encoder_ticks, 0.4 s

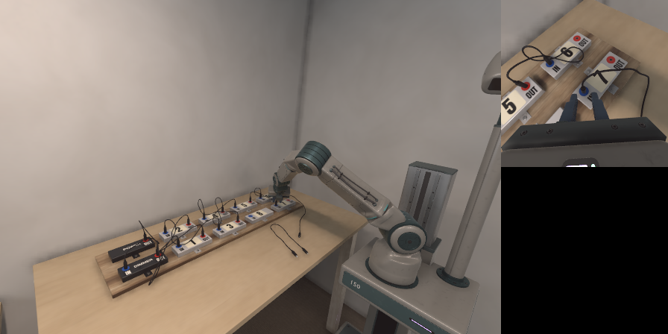R joints 50 52 -54 102 36 18 20, -10 -616 85, -42 -44 -79, -72 69 0, 26. Torso joints 516. Base. Camera 912 184 646, -63 -71 -30, -76 65 4
2619,2637,1433,3205,2463,2255,2274,26,516,0,0,2048

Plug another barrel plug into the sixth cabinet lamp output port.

2664,2578,1436,3142,2443,2506,2264,26,515,0,0,2048
